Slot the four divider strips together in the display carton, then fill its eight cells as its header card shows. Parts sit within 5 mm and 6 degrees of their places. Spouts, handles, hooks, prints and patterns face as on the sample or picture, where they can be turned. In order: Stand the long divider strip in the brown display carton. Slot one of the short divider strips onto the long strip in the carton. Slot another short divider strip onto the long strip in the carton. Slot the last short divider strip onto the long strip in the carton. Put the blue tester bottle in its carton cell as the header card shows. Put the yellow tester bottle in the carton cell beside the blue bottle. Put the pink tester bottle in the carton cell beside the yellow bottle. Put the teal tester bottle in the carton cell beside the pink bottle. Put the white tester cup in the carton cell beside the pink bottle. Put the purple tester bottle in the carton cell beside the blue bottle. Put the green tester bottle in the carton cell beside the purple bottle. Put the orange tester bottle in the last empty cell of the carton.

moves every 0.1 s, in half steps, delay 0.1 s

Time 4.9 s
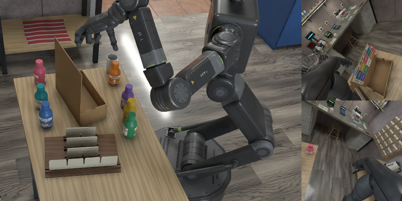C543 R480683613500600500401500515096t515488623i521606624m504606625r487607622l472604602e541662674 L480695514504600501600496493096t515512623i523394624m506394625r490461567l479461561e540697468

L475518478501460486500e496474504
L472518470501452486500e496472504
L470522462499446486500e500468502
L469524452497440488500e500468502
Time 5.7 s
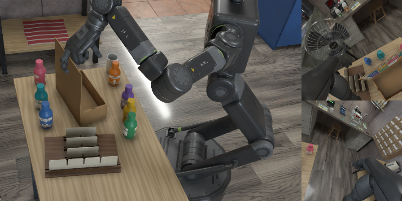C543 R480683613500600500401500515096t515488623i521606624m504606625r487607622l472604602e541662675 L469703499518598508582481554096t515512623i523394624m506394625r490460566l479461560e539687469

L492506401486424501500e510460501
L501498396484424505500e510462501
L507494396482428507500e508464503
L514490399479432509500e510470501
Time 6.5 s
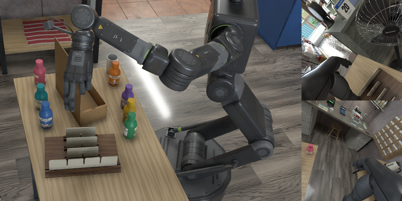C543 R480683613500600500401500515096t515488623i521606624m504606625r487607622l472604602e541662675 L470703459505600499502501600096t515512623i523394624m506394625r490460566l479461560e543674469

L521482447486468507500e508484501
L518486465490478505500e502490500
L511492481494486504500
L506494492
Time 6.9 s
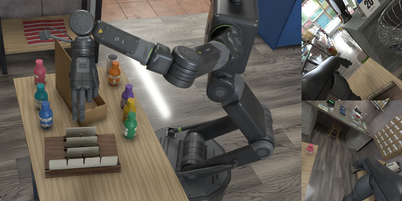C543 R480683613500600500401500515096t515488623i521606624m504606625r487607622l472604602e541662675 L473700449502600492483508598096t515512623i523394624m506394625r490460566l479461560e545671469

hold
hold
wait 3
L506496504
L506494504
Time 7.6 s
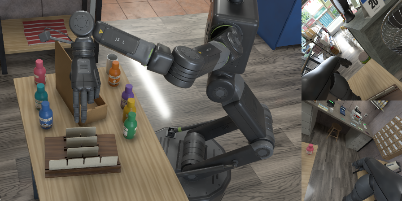C543 R480683613500600500401500515096t515488623i521606624m504606625r487607622l472604602e541662675 L473700449501600491481509598096t515512623i523394624m506394625r490460566l479461560e545672469

hold
hold
hold
L502502504t500498501i501505501m500502500
L502508502t500493501i501511501m500508500
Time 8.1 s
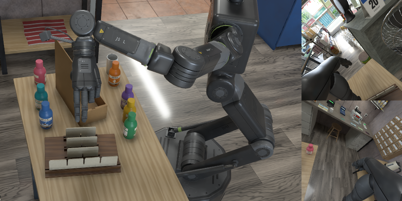C543 R480683613500600500401500515096t515488623i521606624m504606625r487607622l472604602e541662675 L474700449501600491481509598096t515512623i523395624m506394625r490460566l479461560e545671469

L504520502t500489501i500514501m500512500
L504530502t500488501i500512500m500512500
L504544502t500488500i500511500m500512500
L502554502t500488500i500511500m500512500
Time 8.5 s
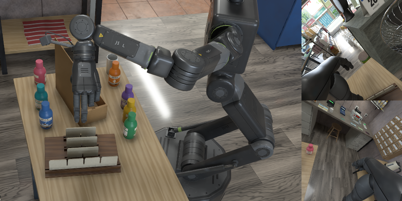C543 R480683613500600500401500515096t515488623i521606624m504606625r487607622l472604602e541662675 L474706449501600491481509598072t515498625i524412625m506409625r490460566l479461560e545674467

L504564500t500488500i500512500m500512500
L502568502t500488500i500512500m500512500e501520492
L504570502t500489500i500512500m500512500
L502570502t500490500i500512500m500512500
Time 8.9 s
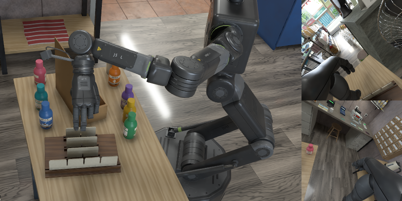C543 R480683613500600500401500515096t515488623i521606624m504606625r487607622l472604602e541662675 L474719449501600491481509598043t515483625i524427626m506424625r490460566l479461560e546679465

L504570502502500500500t500490500i500506500m500511500
L504570502t500491500i500504500m500505500
L502568502t500496500m500504500
L502570502m500501500
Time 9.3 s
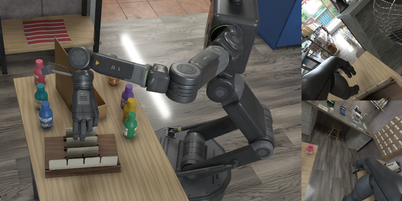C543 R480683613500600500401500515096t515488623i521606624m504606625r487607622l472604602e541662675 L474733449502600492481508598024t515473625i524435626m506434625r490460566l479461560e546683464

L502570502t500493498i499504499m500505499r500500499l500500499
L504570502t500498500i500500499m500501500e492518503
L504568502i500499500e492514503
L502562502
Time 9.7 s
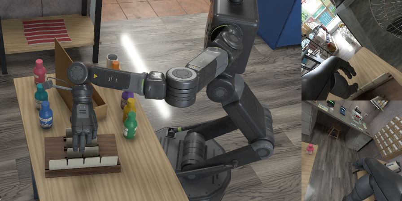C543 R480683613500600500401500515096t515488623i521606624m504606625r487607622l472604602e541662675 L474747449502600492481508598019t515471624i524436625m506436625r490460566l478461559e545687464

L502550502500500500500r500500501
L502540502
L502526502
L502516502
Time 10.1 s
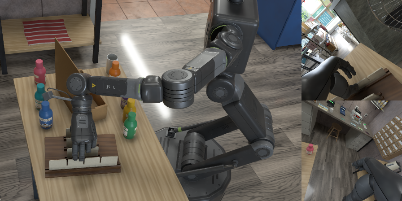C543 R480683613500600500401500515096t515488623i521606624m504606625r487607622l472604602e541662675 L474756449502600492481508598021t515471625i524435625m506436625r490460566l478461559e544690465

hold
L504500500
hold
hold
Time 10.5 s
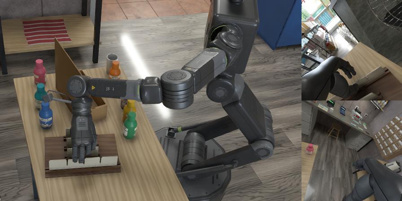C543 R480683613500600500401500515096t515488623i521606624m504606625r487607622l472604602e541662675 L474757449502600492481508598021t515471625i524435625m506436625r490460566l478461559e544690465

L502496502
L502500502t500494500i500505500m500505500
L502506502
L502518500t500494500i500506500m500505500
L502532500t500495500i500506500m500505500
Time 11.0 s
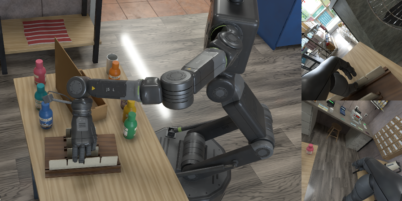C543 R480683613500600500401500515096t515488623i521606624m504606625r487607622l472604602e541662675 L474759449502600492481508598011t515466625i524440626m506440625r490460566l478461559e543691465

L502536500t500495500i500506500m500505500
L502530502t500495500i500506500m500505500
L502516502t500495500i500506500m500506500
Lt500498499i500502499m500501499
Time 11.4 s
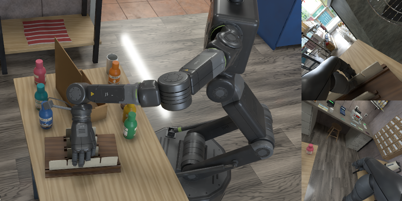C543 R480683613500600500401500515096t515488623i521606624m504606625r487607622l472604602e541662675 L474765449502600492481508598001t515461625i524446626m506446626r490460566l478461559e542693466

Lt500494497i499503498m500502498r500500499
Lt501489496i499504498m500503498r500500497l501499498
Lt501488496i498505498m500505498
L502496502r500500497l501499497
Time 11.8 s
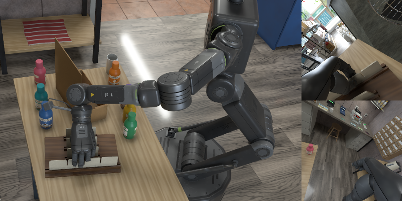C543 R480683613500600500401500515096t515488623i521606624m504606625r487607622l472604602e541662675 L474765449502600492481508598000t515460624i524446626m506446625r490460564l479460558e542693466

L502494502i498506497m499505497r500500497
L502488502r500500497l500500498
L502474502i499506498r500500497l500500498
L502454502
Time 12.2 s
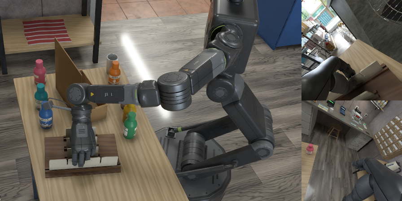C543 R480683613500600500401500515096t515488623i521606624m504606625r487607622l472604602e541662675 L474763449502600492481508598000t515460624i523446625m506446625r490460561l479460555e542692466

L510436505500502500500m500505498r500500497l500499498e517478489
L521422509498504500500e529474482
L539424519498510500500r500499498l500499498e546480471
L558436532500516500500e562494466
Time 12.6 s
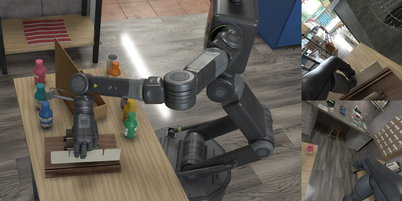C543 R480683613500600500401500515096t515488623i521606624m504606625r487607622l472604602e541662675 L477751450501600491484509598000t515460624i523446625m506446625r490460558l478459553e548688463

L577456547500524500500e579506461
L584474563500532500500r499499499l500499499
L577486577500538500500
L565492586500540498500
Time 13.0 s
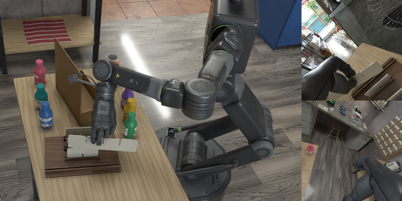C543 R480683613500600500401500515096t515488623i521606624m504606625r487607622l472604602e541662675 L491745461499600491503509600000t515460624i523446625m506446625r490459557l478458551e562691455

L544496591500540498500r500499499
L526496594500542498500
L510494597502542498500
L494492598502542500500
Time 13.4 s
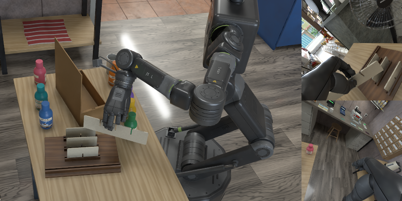C543 R480683613500600500401500515096t515488623i521606624m504606625r487607622l472604602e541662675 L497744478498600491529509595000t515460624i523446625m506446625r490458556l478458551e564692454

L481492603502542500500e455474521
L469490606500542500500e440468528
L457490607500542500500e429460540
L447492607500540500500e425466545
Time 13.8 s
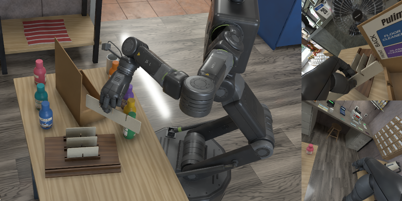C543 R480683613500600500401500515096t515488623i521606624m504606625r487607622l472604602e541662675 L492743498495600492554509583000t515460624i523446625m506446625r490458556l478458551e553686459

L439492604502538500500
L435494604502534500500
L434498600502532500500
L430500598500530500500
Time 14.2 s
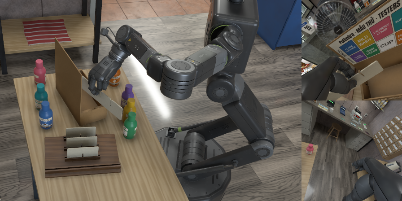C543 R480683613500600500401500515096t515488623i521606624m504606625r487607622l472604602e541662674 L479743517494600494572508569000t515460624i523446625m506446625r490458556l478458551e539681470

L430506592500530500500
L433510584500526502500e444490563
L446514565502522502500
L463514544502516502500
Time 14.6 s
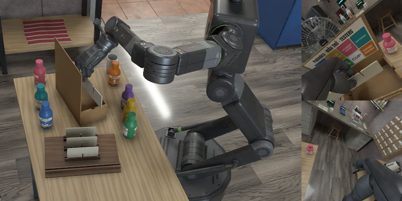C543 R480683613500600500401500515096t515488623i521606624m504606625r487607622l472604602e541662674 L466745533493600495583508555000t515460624i523446625m506446625r490458556l478458551e528680482

L483512523
L495504510500504502500
hold
hold
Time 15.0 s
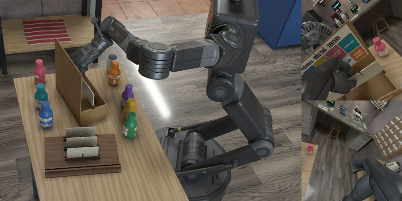C543 R480683613500600500401500515096t515488623i521606624m504606625r487607622l472604602e541662674 L464746536493600496585508551000t515460624i523446625m506446625r490458556l478458551e526680484

hold
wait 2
L500498500
hold
hold
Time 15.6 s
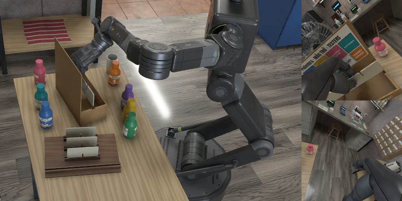C543 R480683613500600500401500515096t515488623i521606624m504606625r487607622l472604602e541662674 L464747536493600496585509551000t515460624i523446625m506446625r490458556l478458551e526681484

L502496500
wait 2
L504502502
L506506504498498502500
L506512504
L504514504
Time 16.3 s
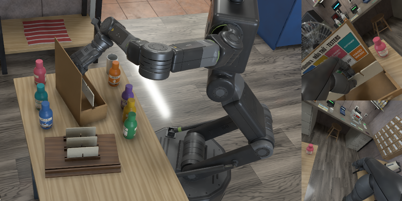C543 R480683613500600500401500515096t515488623i521606624m504606625r487607622l472604602e541662674 L464747536492600495585509552000t515460624i523446625m506446625r490458556l478458551e526681484

L502520502498500500500t502490497r500499499
L502524500
L502536500
L502546502
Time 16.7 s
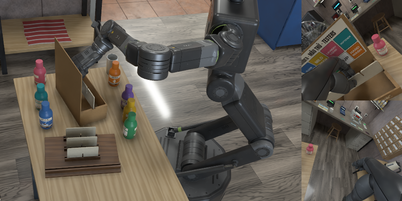C543 R480683613500600500401500515096t515488623i521606624m504606625r487607622l472604602e541662674 L464752536492600494585510552000t515460624i523446625m506446625r490457556l478458551e525684485

L504554502e489522509
L502554502e489522511
L502544500e491518509
L502530502
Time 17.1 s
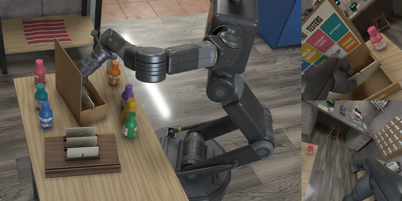C543 R480683613500600500401500515096t515488623i521606624m504606625r487607622l472604602e541662674 L464762536492600494585510552000t515460624i523446625m506446625r490457556l478458551e523688487

L504516502
hold
hold
L502498500
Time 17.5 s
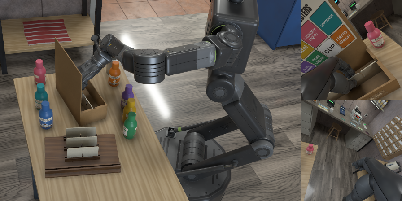C543 R480683613500600500401500515096t515488623i521606624m504606625r487607622l472604602e541662674 L464766536492600494585510552000t515460624i523446625m506446625r490457556l478458551e523689487

hold
Lt501495499i500503499m500503499
L502496502t499500500i500501500m500501500
L502494502t500501500i500499500m500499500
L502496502t500501500i499498500m500498500
Lt500502500i500497500m500497500
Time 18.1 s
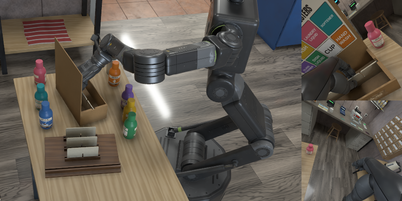C543 R480683613500600500401500515096t515488623i521606624m504606625r487607622l472604602e541662674 L464765536492600494585510552002t515462625i524445626m506445625r490457556l478458551e523689487

Lt500503500i500497500m500497500
L504490502t500508500i500492500m500492500r500502504l501502502
L504478502t500508500i500492500m500492500l500501503
L504460500r500502507l501502505
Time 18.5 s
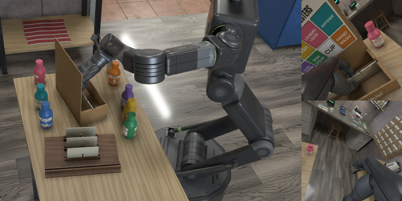C543 R480683613500600500401500515096t515488623i521606624m504606625r487607622l472604602e541662674 L464764536492600494585510552015t515468625i523438626m506437625r490459558l478459553e523688487

L508444499l500501504
L523434487r500500504
L544432469r500500502l500500502e539468454
L562442446r500500502
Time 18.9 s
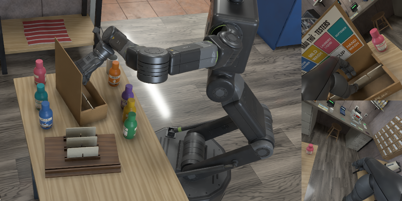C543 R480683613500600500401500515096t515488623i521606624m504606625r487607622l472604602e541662674 L468753533492599494585510552021t515471625i524435626m506435626r490459564l478460557e527684482

L567456430r500500502l500500502
L561478426500504498500
L546488433498510500500
L540496440498520500500l501500501
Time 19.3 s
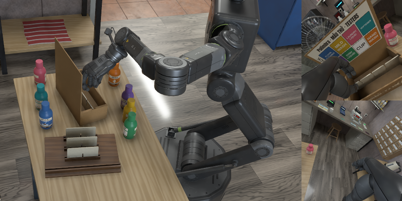C543 R480683613500600500401500515096t515488623i521606624m504606625r487607622l472604602e541661675 L479747520492600494586510550021t515471625i524435626m506435626r490459566l478460559e541684468

L540500440496530502500
L540500438496538502500
L538500440496540502500
L533500448496542502500
